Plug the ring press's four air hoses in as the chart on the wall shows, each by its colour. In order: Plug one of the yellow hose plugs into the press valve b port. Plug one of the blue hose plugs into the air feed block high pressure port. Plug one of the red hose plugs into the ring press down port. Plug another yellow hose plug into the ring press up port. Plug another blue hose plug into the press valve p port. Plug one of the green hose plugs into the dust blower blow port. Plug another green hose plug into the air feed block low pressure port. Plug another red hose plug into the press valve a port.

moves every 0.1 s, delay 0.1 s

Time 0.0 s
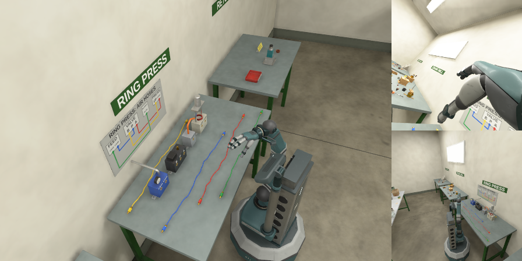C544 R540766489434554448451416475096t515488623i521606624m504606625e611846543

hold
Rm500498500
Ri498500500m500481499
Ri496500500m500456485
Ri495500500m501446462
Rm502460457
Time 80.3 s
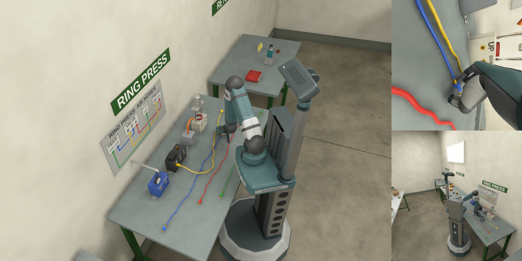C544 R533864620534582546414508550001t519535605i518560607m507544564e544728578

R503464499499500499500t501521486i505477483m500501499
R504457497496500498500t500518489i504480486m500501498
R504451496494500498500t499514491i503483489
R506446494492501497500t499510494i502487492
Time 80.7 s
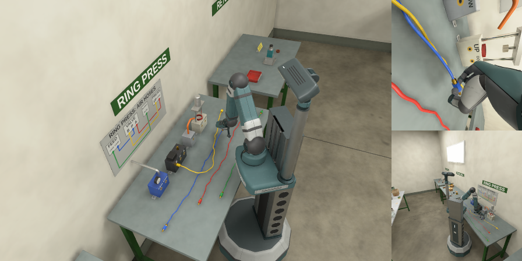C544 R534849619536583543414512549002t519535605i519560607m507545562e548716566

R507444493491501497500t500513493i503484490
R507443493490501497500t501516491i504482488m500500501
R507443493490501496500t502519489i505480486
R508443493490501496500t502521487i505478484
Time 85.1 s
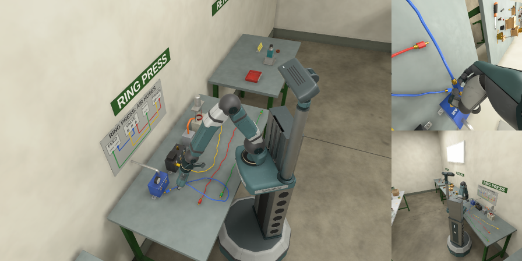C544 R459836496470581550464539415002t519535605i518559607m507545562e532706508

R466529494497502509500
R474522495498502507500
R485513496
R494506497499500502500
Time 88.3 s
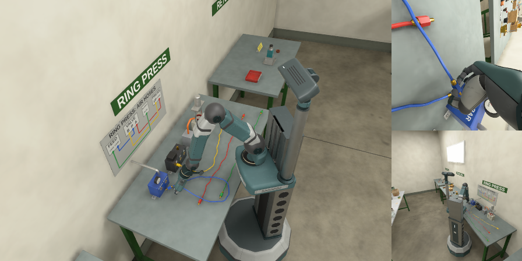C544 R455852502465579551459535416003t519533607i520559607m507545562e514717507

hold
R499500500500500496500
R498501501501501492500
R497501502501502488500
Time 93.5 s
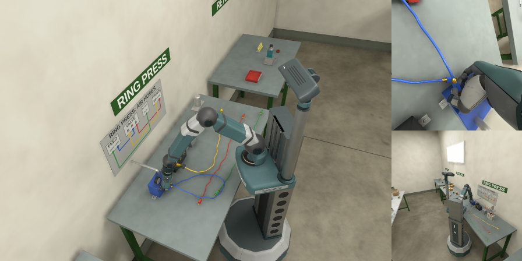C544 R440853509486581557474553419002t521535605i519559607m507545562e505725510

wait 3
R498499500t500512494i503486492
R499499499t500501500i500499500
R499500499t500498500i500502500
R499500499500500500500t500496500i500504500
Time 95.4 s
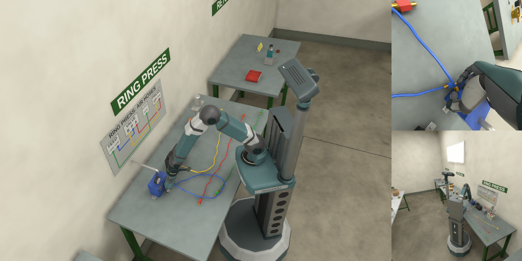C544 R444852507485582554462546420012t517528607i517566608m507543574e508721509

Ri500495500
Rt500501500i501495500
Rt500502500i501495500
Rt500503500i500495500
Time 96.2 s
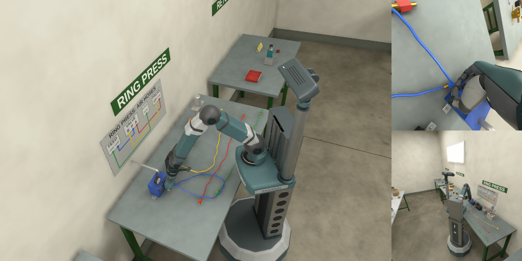C544 R444852507485582554462546420001t518534607i518557608m507543574e508721509

Rt503525482i505477480m500500497
Rt503526481i505475480m500500497
Rt503523484i505477483m500500497
Rt502519488i504480487m500500497
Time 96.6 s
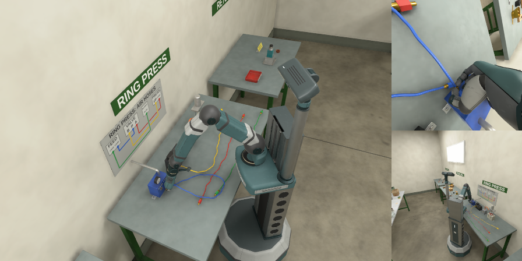C544 R444852507485583554462546420000t518535606i519556608m507544570e508721509

Rt501515491i503483489m500500497
Rt501512493i503487491m500500497
Rm500500497
hold
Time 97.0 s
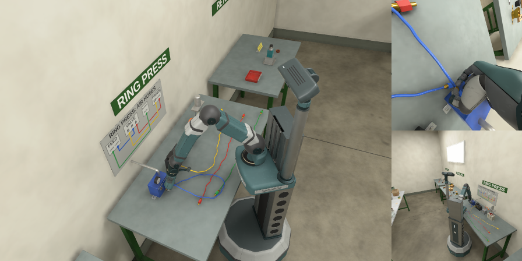C544 R445852506485583554462546420000t518535607i518556609m507544566e508721509

Rm500501497
hold
R499500501
R497500502
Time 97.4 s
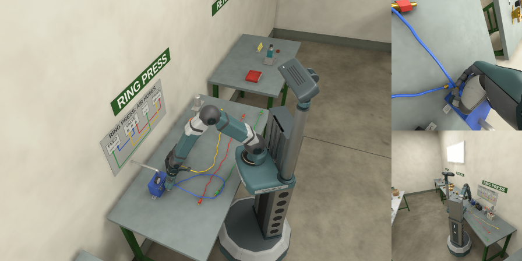C544 R445852506485583554462546420000t518535606i518556608m507544563e508721509

R496499502t501514492i503485490
R495498501t502517490i504483488
Rt502519488i505481486
Rt502521486i505479483
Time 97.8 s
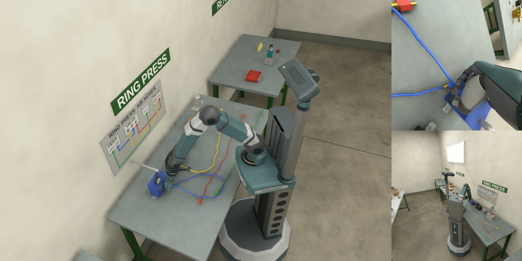C544 R444852507485582555462546420000t518535606i519556608m507545563e508721509

Rt502524484i505477481
Rt502526482i506475479
Rt503526482
hold
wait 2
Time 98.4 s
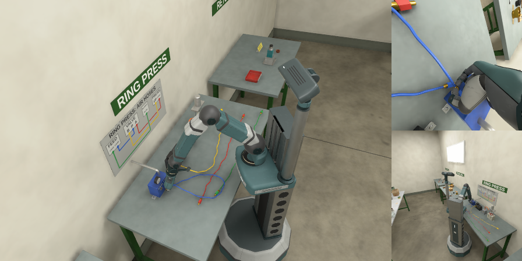C544 R444852507485582555462546420000t519535606i519556608m507545563e508721509

hold
R496498503
R495497504
R493496504
R491497504500500501500
Rt503527480i506474478
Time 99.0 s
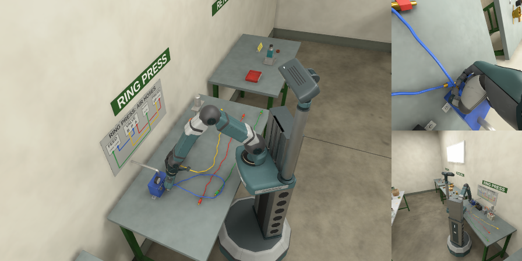C544 R444852507486582555462547420000t519536606i519556608m507545563e508721509

hold
hold
R494497502
hold
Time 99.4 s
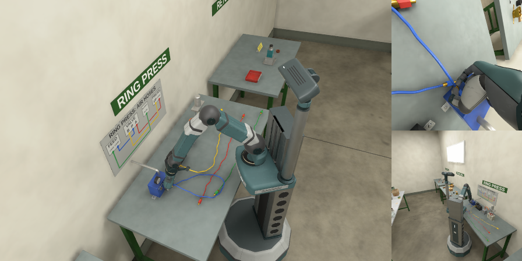C544 R443852507485582555463547420000t519536606i519556609m507545563e508722509

R496498502
R498499501
R500500500
R501501500
R501501500
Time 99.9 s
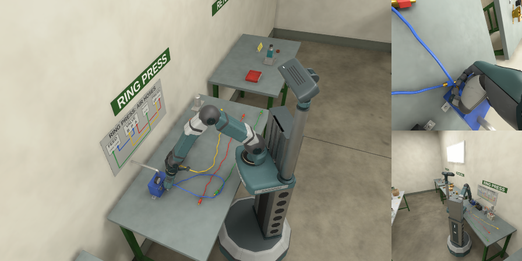C544 R443852507485582555462546420000t519536606i519556609m507545563e508722509

Rt503524483i506476481m500501499
Rt502521487i505479485m500501498
Rt502517490i504482488
Rt502516491i504482489
R500500500i504483489
Rt502516491m500500501
hold
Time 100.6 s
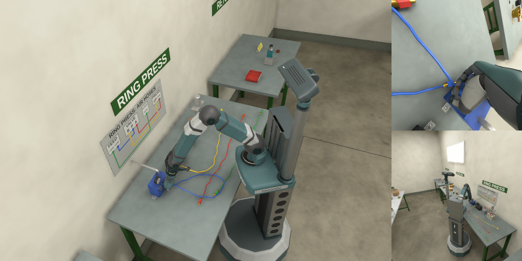C544 R443852507485582555462546420000t518535607i518556609m507546561e508722509

Rt502520488i504481486
R498499501t503521487i505480485m500500501
R497497502t503524484i505478482
R495497502t503525483i505477481
R494497502t503527481i506475479
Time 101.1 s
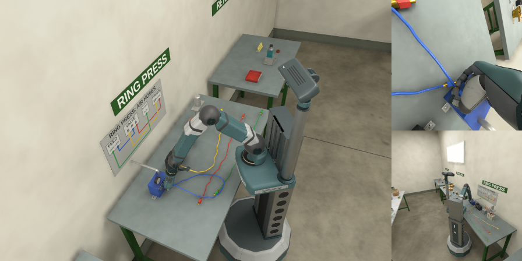C544 R443852507485582555462547420000t518535607i519556609m507546562e508722509

R493497502t504528480i506474478
hold
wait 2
R497498501
R499499501
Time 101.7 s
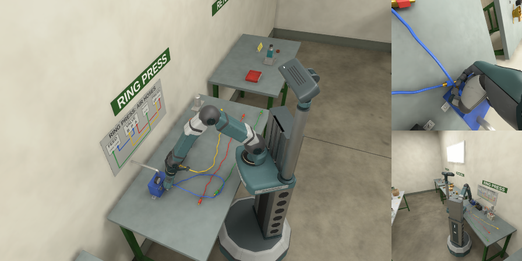C544 R443852507485582555462547420000t519536607i519556609m507546562e508722509

R500501500
R501501500
R501501500t503526480i506474478
R501501500t503524483i506476481
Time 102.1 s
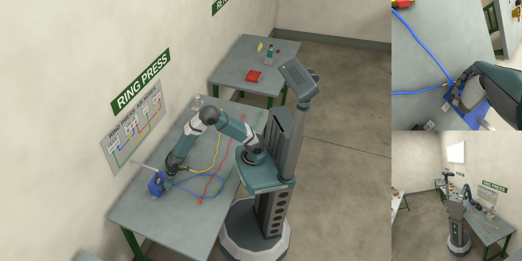C544 R443852507485582555462546420000t518536607i519556609m507546562e508722509

hold
Rt503527480i506474478
Rt504528479i507473477
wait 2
Rt504525482i506476480m500499501
Rt502514491i503487490m500499505
Rt500499498i500503497m499500507
R500499499t500493501i499509499m499499510
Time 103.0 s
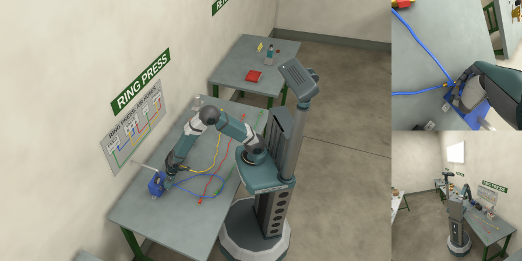C544 R443852507485582555462546420000t518536607i518556609m507545564e508722509

R502492495500499500500t500493501i499510499
R504485490500498500500t500493501m500499504
R507481488498501501500t500498499i500502500
R510481489496507502500t500501499
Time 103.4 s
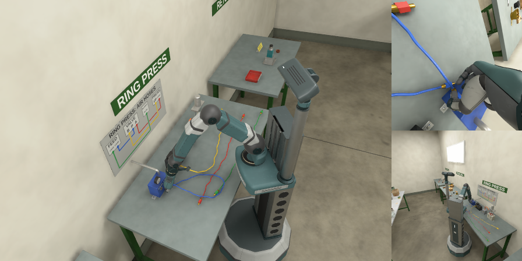C544 R444849505484582554463546419011t517528607i518565607m506543574e510720508

R513487495493515503500
R516493500491521504500
R516498503489525504500
R516499505488526504500
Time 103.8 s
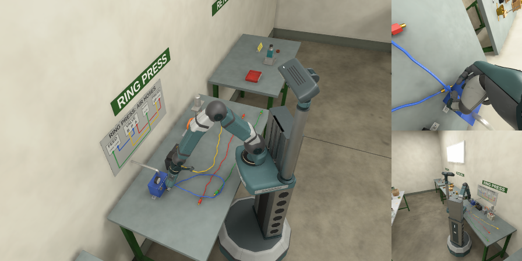C544 R449844503490586549447537424011t517529606i518565608m506543574e517714508

R515500506488525504500
R514501507488525504500
R512502508488525504500
R511502509488525505500
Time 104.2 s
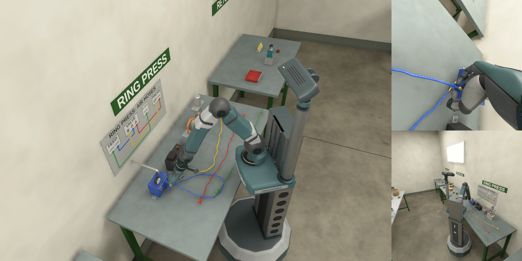C544 R456844504501594535420522444011t517529606i518565608m506543574e520712511

R510503509487524505500
R509504510487524505500
R508505511487524504500
R508505511486524505500
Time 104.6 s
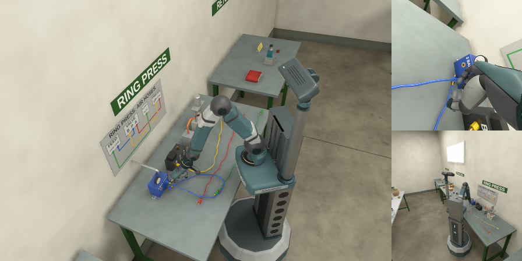C544 R460846507504599516404509472011t517529606i518565608m506543574e521711513

R506505512486524505500
R505506513486524505500
R504507514486524506500
R503508514486523506500
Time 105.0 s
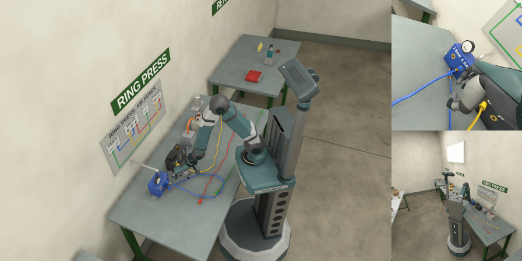C544 R462848511500600495400500506011t517529606i518565608m506543574e520712516

R503509514485523506500
R501509515485523507500
R501510515485522507500
R500509515486521507500
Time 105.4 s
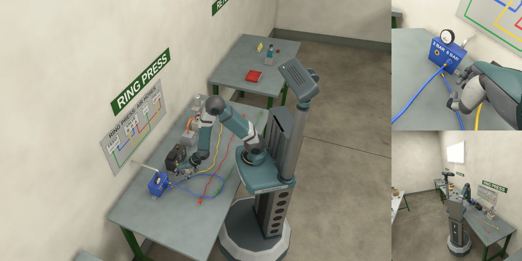C544 R463851516487596476408497539011t517529606i518565608m506543574e514716520

R500508513488518506500
R501507510490514505500
R501504506
hold
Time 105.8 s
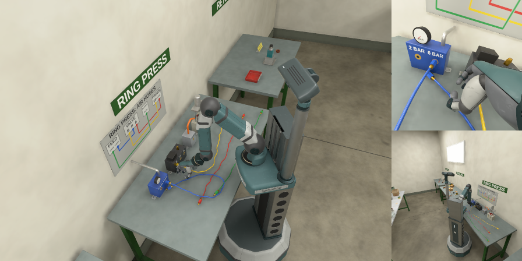C544 R462854520472589464421500561011t517529606i518565608m506543574e508721523

R500500501500500500500
hold
hold
R500509497500499500500
R500519495500498500500
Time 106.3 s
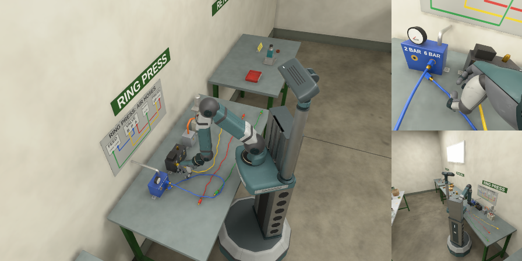C544 R462855521470588463422500563011t517529606i518565608m506543574e508722524

R499522495
R498519496500498500500
R499515497
R499512498
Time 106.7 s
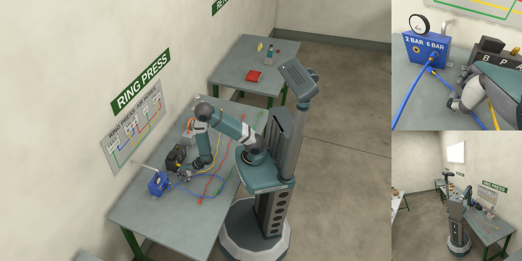C544 R462862519471588463421500561011t517529606i518565608m506543574e501729523

R499507500
hold
Rt500504501i500496501
hold
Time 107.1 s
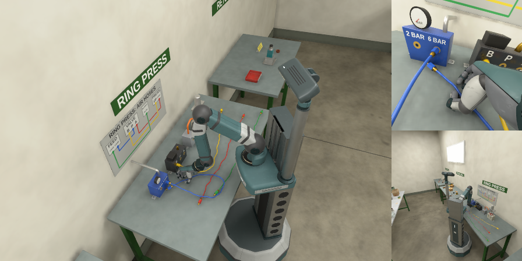C544 R461865518471588463421500561010t518529606i518565607m506543574e498732523

Ri500495500
Rt499503500i500495500
Ri500495500
Rt499498500i501496500
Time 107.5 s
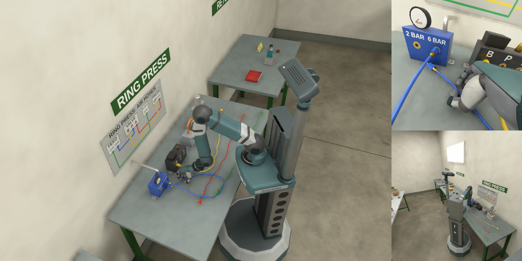C544 R461865518471588463421500561004t519533606i518560607m506543574e498732523

Rt499496500i501496500
Ri500496501
Ri500496501
Ri500496500
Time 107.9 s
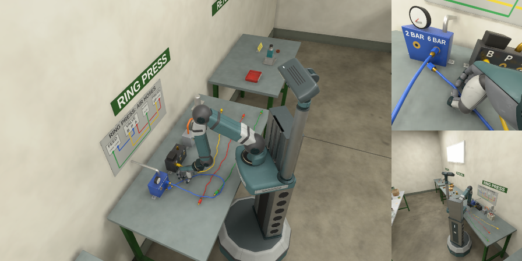C544 R461865519471588463421500561002t518532605i519555607m506543574e498732523

Ri500496500
Ri500496500
hold
Ri500499500
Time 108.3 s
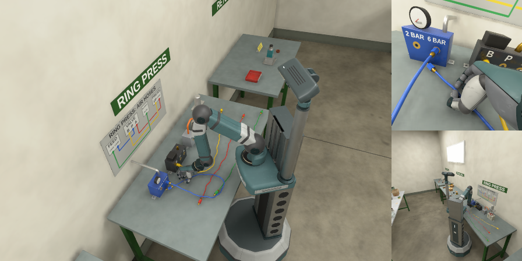C544 R461865519471588463421500561002t518530606i519551608m506543574e498732523

Rt501511496i502491494m500500499
Rt502521490i504483486m500500497
Rt503527484i506478479m500500497
Rt503526484i506477479m500500497
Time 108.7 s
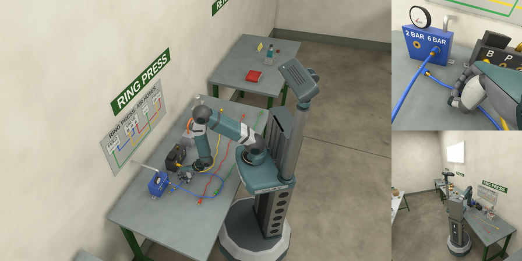C544 R461865518471588463421500561000t518534605i520549607m506543572e498732523

R500502500t503526483m500500497
Ri506476477m500500497
Rt504526481m500500497
Ri507475476m500500497
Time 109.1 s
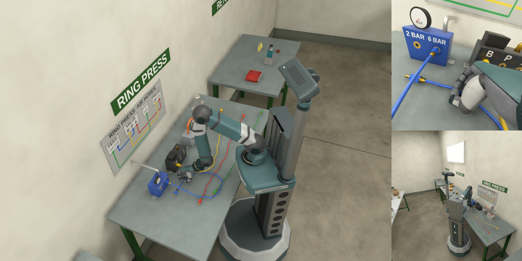C544 R462865518471588463421500561000t518536606i519550608m506543568e498732523

Rt504526481m500500497
Rm500500497
Rt504527481m500501498
Rm500501498
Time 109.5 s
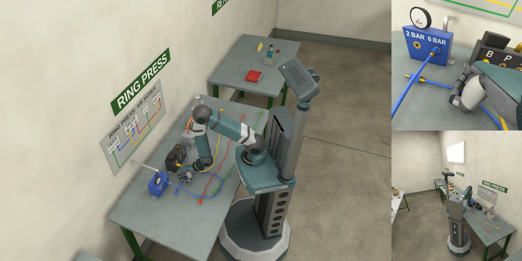C544 R462865518471588463421499561000t518536606i519550608m506543564e498732523

Rm500501499
Rt504527480i507475475m500501499
hold
R500500500500500499500
R500494500
R502488502499501496500
R506484505498502491500t503524483i506477478
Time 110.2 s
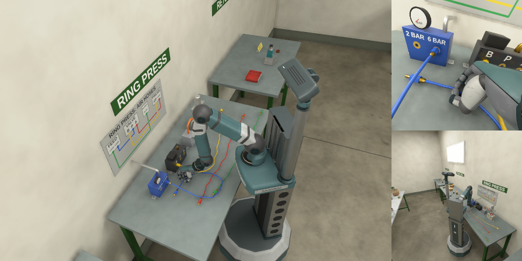C544 R462864519472588463421500561000t518536606i519550609m506545563e499731523

R508483508498502486500t503521486i505480482m500501498
R510483509498503484500t502517490i504483486
R510484509497503484500t502515491i504484487m500500499
R509486508498503486500t502518489i504482485
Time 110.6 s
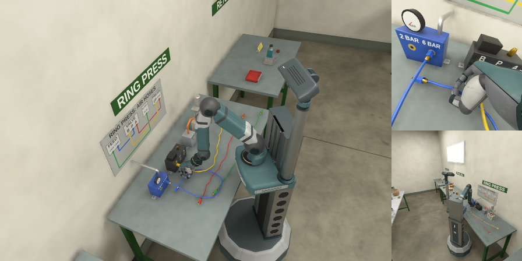C544 R465858521486591462424515563000t518536606i519550609m506546561e510720524

R506491506499501491500t503521487i505480483m500499501
R503496503499501495500t503520487
R501499502500500498500t502516490i504483486
Rt502514492i504485488
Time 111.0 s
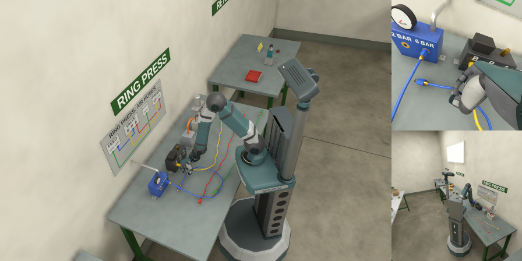C544 R468854524497592460429526565000t518536606i519550609m506545562e517714524

R500500500
hold
Rm500500501
hold
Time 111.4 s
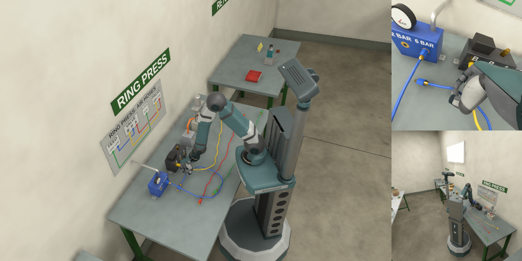C544 R468854524498592460429526565000t518535606i519550609m506545562e517714524

hold
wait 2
R502491499497506498500
R504481498493512496500
R506474496492515494500
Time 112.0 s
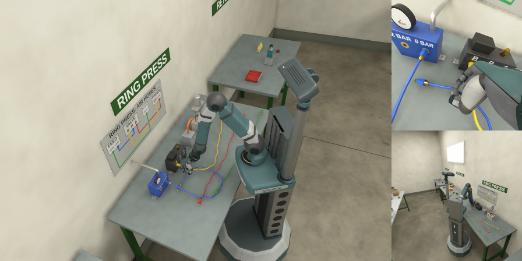C544 R468853524498591459431528566000t518535606i519550609m506545562e518713524

R506471495491517493500
R506469495491518493500
R506469495492517493500t502517490i504483486
R507469495494515494500t503519488i505481484
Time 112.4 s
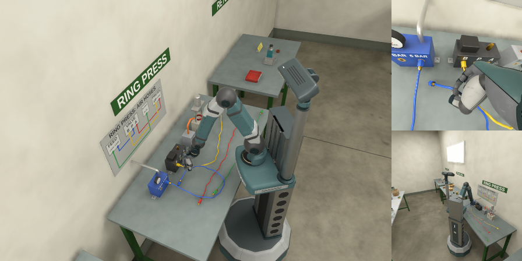C544 R471841521495586449451542576000t518535606i519550609m506545562e531706522

R506467495495513495500t503522486i505479482
R507466495496509497500t503524484i506477479
R507465495498506499500t504526481i507476476
R507465496498505499500t504527480i507475475
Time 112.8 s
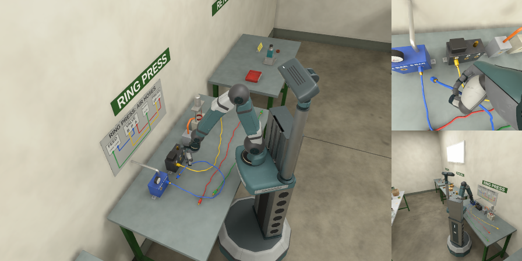C544 R473827520490582444469551580000t518536606i519550609m506545562e545701519

R506466496498505500500t504526481i507476476
R505468496498504500500
R505472496499503500500t504527480i507475475
R503483497499502500500
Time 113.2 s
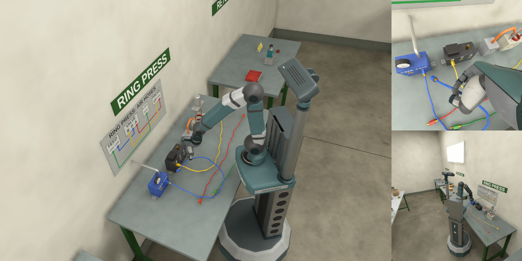C544 R476813518486581443475553581000t518536606i519550609m506545562e560698517

hold
Rt504526481i507476476
Rt503523484i506478480m500501499
R500500500t503519488i505481484m500501498
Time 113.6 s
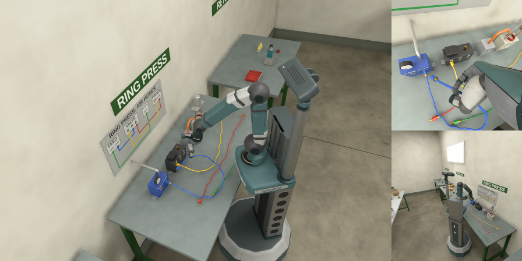C544 R477809518485580443477553581000t518536607i519550609m506545562e565698517

Rt502515491i504484487
Rt502514492i504485488
Rm500499501
hold
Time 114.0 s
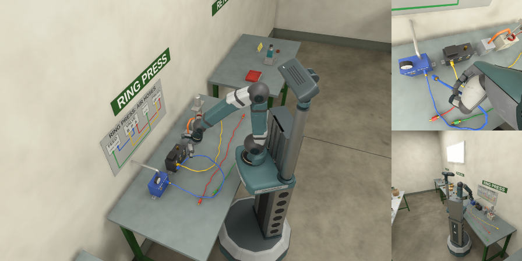C544 R477809518485581443476553581000t518535607i519550609m506546561e565698517

hold
Rm500500501
hold
R501500501
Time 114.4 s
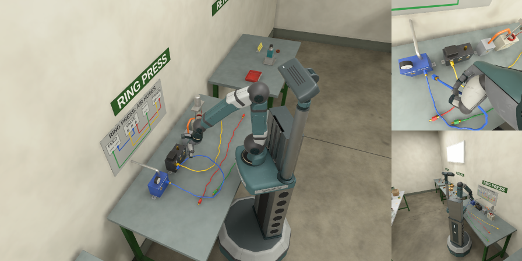C544 R477809518485581443476553581000t518535607i519550609m507545562e565698517

R504501511501501499500
R508502522501502498500
R512504532502503497500
R514505537502502497500
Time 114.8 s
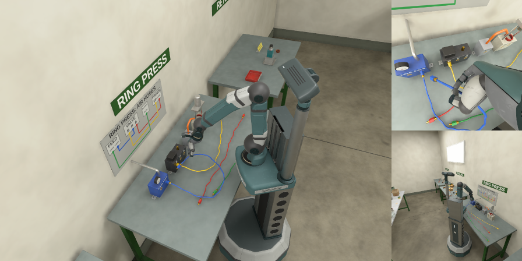C544 R478809522485581443478553582000t518535607i519550609m507545562e565698517

R515507539502501497500t502516491i504484487
R514509539503499497500t502519489i504482485
R513512539504495498500t503521486i505480482
R511514539505492499500t503523484i506478480
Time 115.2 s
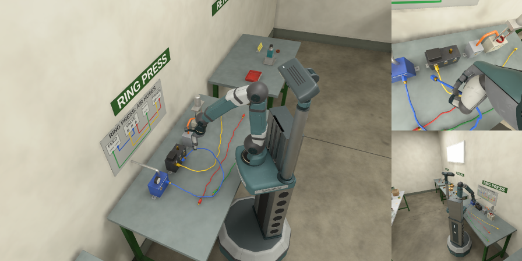C544 R483812536488583446481551584000t518535607i519550609m507545562e563698518

R511517538506490499500t503526482i506477477
R510520535506489499500t504528479i507475474
R510523531505489499500
R510525526504491498500
